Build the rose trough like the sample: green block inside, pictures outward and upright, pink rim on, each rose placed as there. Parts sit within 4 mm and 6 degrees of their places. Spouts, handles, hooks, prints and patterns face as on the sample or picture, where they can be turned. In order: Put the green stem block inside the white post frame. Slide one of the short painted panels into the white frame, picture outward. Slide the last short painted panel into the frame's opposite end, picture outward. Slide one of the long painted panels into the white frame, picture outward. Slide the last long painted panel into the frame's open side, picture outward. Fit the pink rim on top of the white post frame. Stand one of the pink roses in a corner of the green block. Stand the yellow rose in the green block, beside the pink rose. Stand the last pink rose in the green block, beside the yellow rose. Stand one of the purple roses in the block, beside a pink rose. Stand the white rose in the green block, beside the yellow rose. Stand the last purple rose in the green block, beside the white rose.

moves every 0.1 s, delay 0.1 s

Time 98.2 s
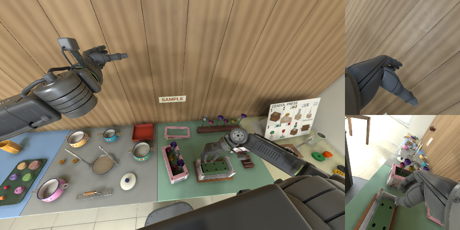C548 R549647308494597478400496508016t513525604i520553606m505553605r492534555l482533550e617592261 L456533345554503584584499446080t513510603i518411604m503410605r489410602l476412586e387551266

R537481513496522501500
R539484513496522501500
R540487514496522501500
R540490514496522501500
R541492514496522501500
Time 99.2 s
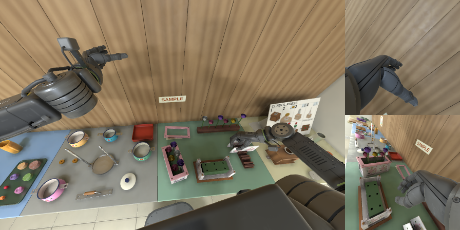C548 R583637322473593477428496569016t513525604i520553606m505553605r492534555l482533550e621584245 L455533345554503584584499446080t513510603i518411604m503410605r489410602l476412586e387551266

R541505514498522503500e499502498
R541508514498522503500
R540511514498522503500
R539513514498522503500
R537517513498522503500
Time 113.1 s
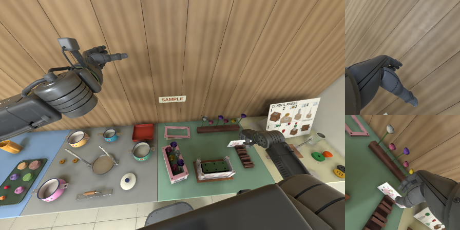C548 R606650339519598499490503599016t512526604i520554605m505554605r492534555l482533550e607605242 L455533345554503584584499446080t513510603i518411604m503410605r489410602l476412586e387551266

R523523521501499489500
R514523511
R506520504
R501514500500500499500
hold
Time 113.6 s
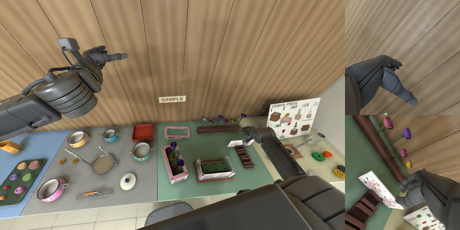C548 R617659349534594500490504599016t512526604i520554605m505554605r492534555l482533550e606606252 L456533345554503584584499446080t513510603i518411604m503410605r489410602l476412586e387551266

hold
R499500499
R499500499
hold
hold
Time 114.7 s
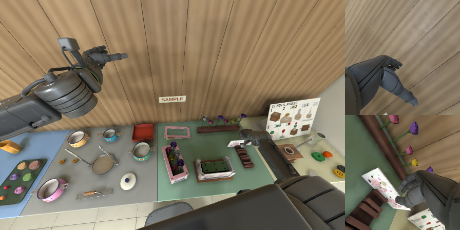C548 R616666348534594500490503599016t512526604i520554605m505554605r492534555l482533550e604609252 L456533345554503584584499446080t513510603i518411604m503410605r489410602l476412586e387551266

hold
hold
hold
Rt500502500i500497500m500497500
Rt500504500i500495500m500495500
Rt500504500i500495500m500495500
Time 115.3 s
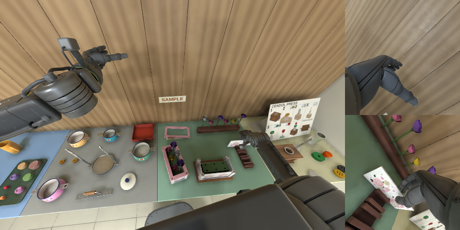C548 R616668348534594500490503599013t512526604i520552605m505552605r492534555l482533550e603609252 L456533345554503584584499446080t513510603i518411604m503410605r489410602l476412586e387551266

Rt500504500i500495500m500495500
Rt500504500i500495500m500495500
Rt500504500i500495500m500495500
Rt500504500i500495500m500495500
Rt500502499i500498499m500499499
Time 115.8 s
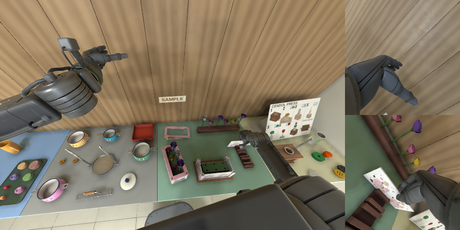C548 R616668348534594500490503599001t512531605i520545606m505545606r492534555l482533550e603609252 L456533345554503584584499446080t513510603i518411604m503410605r489410602l476412586e387551266

Rt501507497i499497498m500498498r500500499l500500499
Rt501509497m500497498r500500497l500500498
Rt501509497i499496498
Rm499496498l501500498
Rt501507498r500500498l501500498
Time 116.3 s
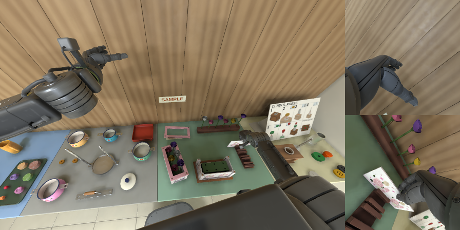C548 R616668348534594500490503599000t513533604i520545605m506545605r492534552l482533548e603609252 L456533345554503584584499446080t513510603i518411604m503410605r489410602l476412586e387551266

Rr500500498
hold
Rr499500498l500500498
Rl501499500
hold
hold
hold
Rl501500501
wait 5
R499490499
R499479499
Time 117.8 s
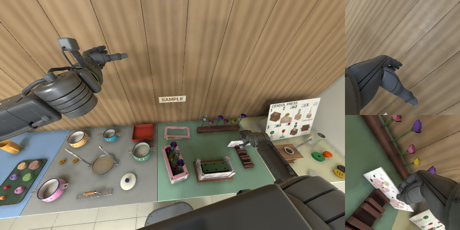C548 R616668348534594500490503599000t512532604i520545605m505545605r492533550l483532547e603609252 L456533345554503584584499446080t513510603i518411604m503410605r489410602l476412586e387551266

R500465499
R499456498500498500500
R498455497500493500500
R495461496500487500500
R493469495500481500500
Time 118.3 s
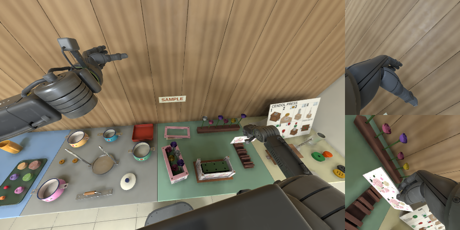C548 R616652348534594502485503599000t512532604i520545605m505545605r492533550l483532547e608604250 L456533345554503584584499446080t513510603i518411604m503410605r489410602l476412586e387551266

R492476494500478500500
R491480493500478500500
R491482493500478500500
R491483493500478500500
R490484492500477500500
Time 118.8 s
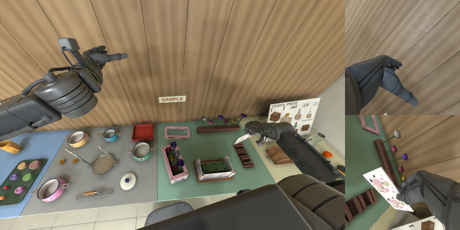C548 R612642346532594513454503589000t512532604i520545605m505545605r492533550l483532547e617593247 L455533345554503584584500446080t513510603i518411604m503410605r489410602l476412586e387551266

R489485492500477500500e508485497
R488486491500477500500
R488486491500478500500
R488487491500478500500
R487488490500478500500
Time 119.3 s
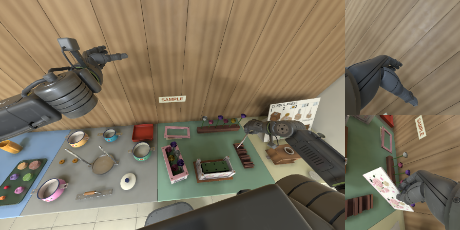C548 R607635343526594524426504567000t512532604i520545605m505545605r492533550l483532547e621586245 L455533345554503584584500446080t513510603i518411604m503410605r489410602l476412586e387551266

R486489490500477500500
R486489490500477500500
R486489490500477500500
R486490490500478500500
R486490490500478501500
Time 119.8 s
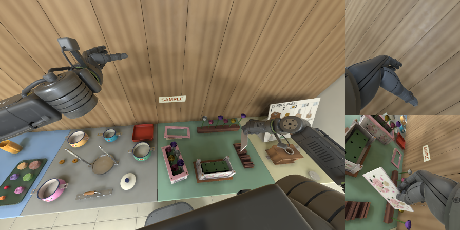C548 R601631339516594531407504537000t512532604i520545605m505545605r492533550l483532547e622583245 L455533345554503584584499446080t513510603i518411604m503410605r489410602l476412586e387551266

R485491490500478501500
R485492490500477500500
R485493490500477500500
R485493490499478500500
R485493490499478500500e505488512
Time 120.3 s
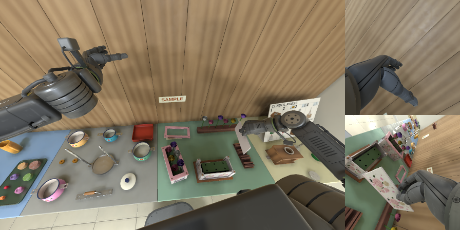C548 R594627335504594535400503502000t512532604i520545605m505545605r492533550l483532547e622582248 L455533345554503584584499446080t513510603i518411604m503410605r489410602l476412586e387551266

R485494490500478500500e508480513
R484495489500477500500e507480514
R484495489500477500500e505484514
R484496489500478500500e505481516
R484497490500478500500e505480517
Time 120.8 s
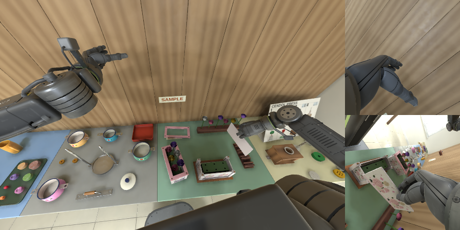C548 R587625331492594534405504468000t512532604i520545605m505545605r492533550l483532547e625576253 L456533345554503584584500446080t513510603i518411604m503410605r489410602l476412586e387551266

R484497490500478500500e503483519
R484498490500477500500e502484518
R483498490500477501500
R483499489499478500500
R484500489500478500500
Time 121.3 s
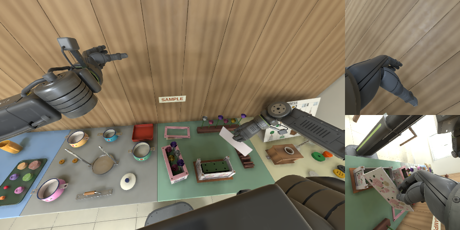C548 R580624327481594530422504437000t512532604i520545605m505545605r492533550l483532547e626568261 L456533345554503584584500446080t513510603i518411604m503410605r489410602l476412586e387551266

R484501489500478500500
R484502490500477500500
R484503490500477500500
R484505491500478500500
R484506491500478501500
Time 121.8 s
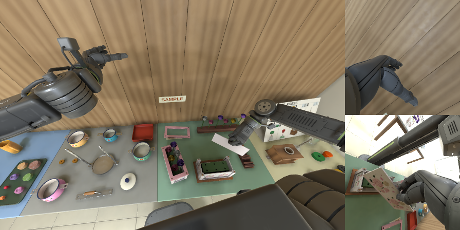C548 R572626322472594521449504414000t512532604i520545605m505545605r492533550l483532547e625560271 L456533345554503584584499446080t513510603i518411604m503410605r489410602l476412586e387551266

R485507491500478500500
R486508491500478500500e479465542
R487510491500478500500
R488511492500478500500
R489514493500478500500
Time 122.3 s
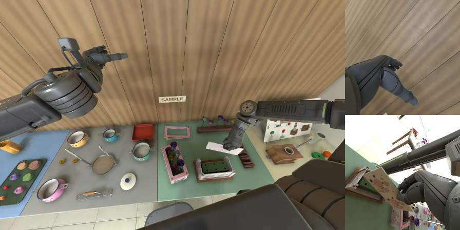C548 R566630318466594510481504402000t512532604i520545605m505545605r492533550l483532547e618545288 L456533345554503584584499446080t513510603i518411604m503410605r489410602l476412586e387551266

R490517494500479500500
R492522495500483500500
R493524496500487501500e476502528
R496522496e476498525
R498516497500497500500e479495520
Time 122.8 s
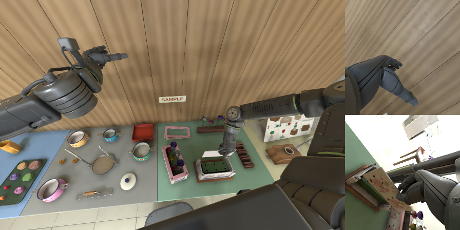C548 R562639316464593500509503400000t512532604i520544605m505545605r492533550l483532547e608542301 L456533345554503584584499446080t513510603i518411604m503410605r489410602l476412586e387551266

R500509499e487497512
R500503499e493497506
Re498500502
hold
hold
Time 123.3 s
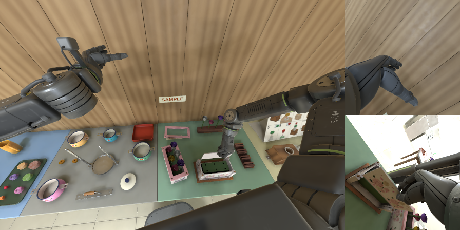C548 R562643316465594499510503401000t512532604i520544605m505545605r492533550l483532547e602541307 L456533345554503584584499446080t513510603i518411604m503410605r489410602l476412586e387551266

hold
hold
hold
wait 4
L499502498
Re500501499 L499505498e500508501
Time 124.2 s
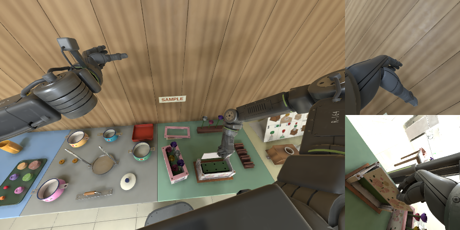C548 R562643316465594499510503401000t512532604i520544605m505545605r492533550l483532547e602541306 L456533345554503584584499446080t513510603i518411604m503410605r489410602l476412586e387551266

Re502503497 L499509498e501512501
R499498498e503505495 L500511499e501514501
Re504506494 L500514499e501515501
Re505508493 L500517498e500518501
Re505509492 L500519498e500520500
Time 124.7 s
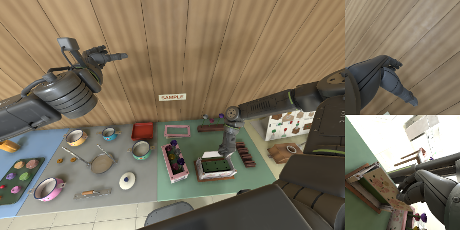C548 R562638316465594500510503401000t512532604i520544605m505545605r492533550l483532547e604538305 L456533345554503584584499446080t513510603i518411604m503410605r489410602l476412586e387551266

R500499499e506511491 L499521498e500522500
Re506512490 L499523499e500524500
Re506512490 L499524499e500525500
Re505512491 L500525498e500525500
Re504512491 L500525498e500525500
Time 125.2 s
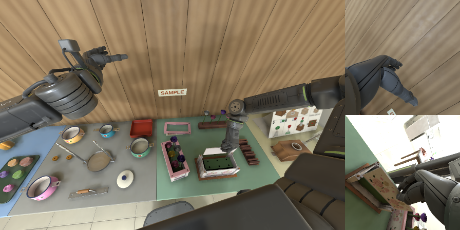C548 R562628316465594500510503401000t512532604i520544605m505545605r492533550l483532547e607533300 L456534345554503584584499446080t513510603i518411604m503410605r489410602l476412586e387551266

Re504514490 L499525498e500525500
Re505516489 L499525499e500526500
Re505516489 L499523499e500526500
Re504516490 L500522498e501524501
Re503516491 L500520498e500523501
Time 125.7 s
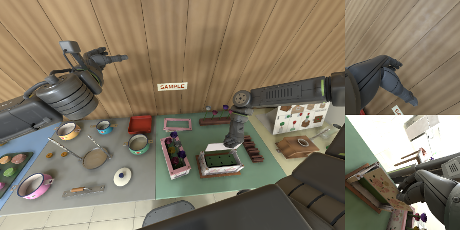C548 R562617316465594500510504401000t512532604i520545605m505545605r492533550l483532547e609528295 L456534345554503584584499446080t513510603i518411604m503410605r489410602l476412586e387551266

R499500499e502515492 L500518498e500521501
Re501512494 L499516499e500518500
Re501509496 L499513499e500514500
R500500499e501506497 L499510498e500511500
Re500505499 L500507498
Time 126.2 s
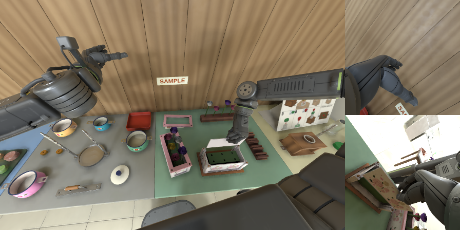C548 R562608316465594500510503401000t512532604i520544605m505545605r492533550l483532547e611525291 L455533345554503584584500446080t513510603i518411604m503410605r489410602l476412586e387551266

L500504498
hold
hold
R498504500499500500500
R497508501498500500500
R497512501
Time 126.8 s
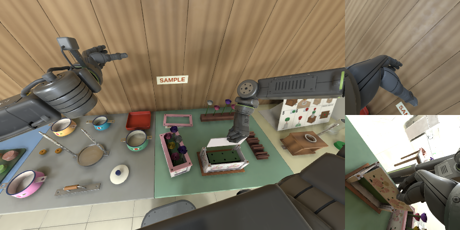C548 R562607316465594499510502401000t512532604i520544605m505545605r492533550l483532547e610525292 L456533345554503584584500446080t513510603i518411604m503410605r489410602l476412586e387552266

R498513500
R499511499
R500507498
R500503498
R500501499
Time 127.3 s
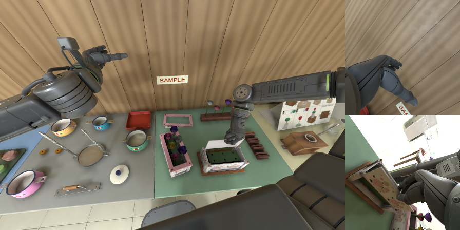C548 R561612316465594498510501401000t512532604i520544605m505545605r492533550l483532547e609527294 L456533345554503584584499446080t513510603i518411604m503410605r489410602l476412586e387552266

hold
L499500499
hold
hold
R500500498
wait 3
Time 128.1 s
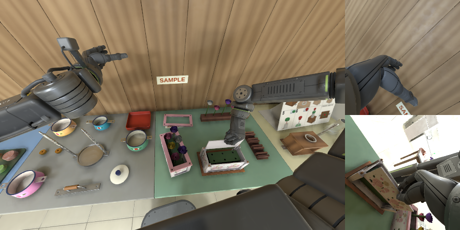C548 R562613317465594498510501401000t512532604i520544605m505545605r492533550l483532547e609527294 L456533345554503584584499446080t513510603i518411604m503410605r489410602l476412586e387552266

R499508499
R499518499499500499500
R500528499e490510517
R500533499e489512518
R500532499e490512516
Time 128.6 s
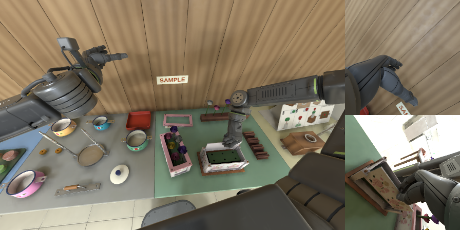C548 R561620317465594496510500401000t512532604i520544605m505545605r492533550l483532547e608529298 L455533345554503584584499446080t513510603i518411604m503410605r489410602l476412586e387552266

R500527499
R500520499
R500514499
R500508498500500500500
hold
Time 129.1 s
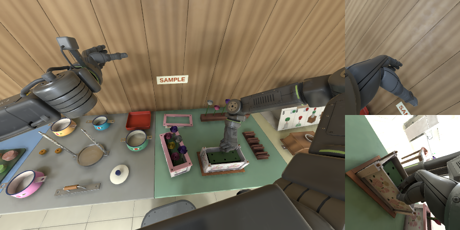C548 R562630317465594496510500401000t512532604i520544605m505545605r492533550l483532547e604534303 L456533345554503584584499446080t513510603i518411604m503410605r489410602l476412586e387552266

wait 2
Rt501505499i499497499m500497499l500499501
Rt500502500i500499500m500499500l500500501
Rt500499500i500501500m500501500l500501500
Ri500501500m500501500l500501500
Rt500498500i500502500m500502500
Rt500498500i500503500m500503500
Rt500495500i500506500m500507500r500500501
Ri500506500r500500503l501500502
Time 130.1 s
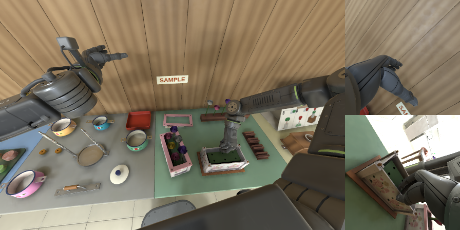C548 R562631316465594496510500401006t512529605i521548605m505548605r491534549l482532547e604535303 L456533345554503584584499446080t513510603i518411604m503410605r489410602l476412586e387552266

Rr500500503
Rr500500503l500500501
Ri499501500r500501503l500500501
Rr500500502
Rr500500502
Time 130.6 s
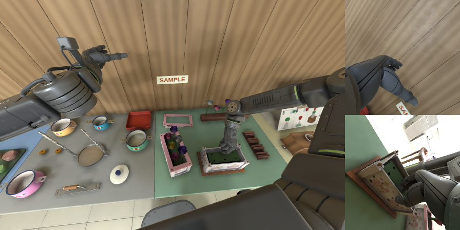C548 R562631316465594496510500401015t512526605i520553605m505553606r491534554l482532549e604535303 L456533345554503584584499446080t513510603i518411604m503410605r489410602l476412586e387552266

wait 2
R500497499 L500498498
R500492499e499493502 L500492498e500492500
R500484499e498485502 L500484498e500484500
R499476499e499478501 L499476499e500477500
R499470499e500474499 L499471499e501474501
